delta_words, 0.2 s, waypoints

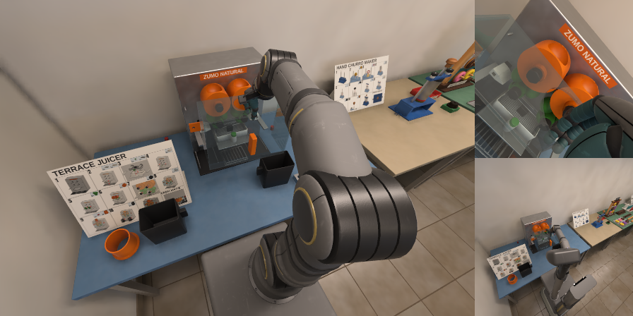R 45 369 487, 3 100 -1, -30 1 95, 22, tips 13 25 104, 18 60 105, 3 60 105. Base. Camera 786, 0 77 64, 100 0 0

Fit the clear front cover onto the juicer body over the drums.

R left 12 up 1 away 20 tipaway 1 ccw 1 close 15t501514495i500490498m500494498
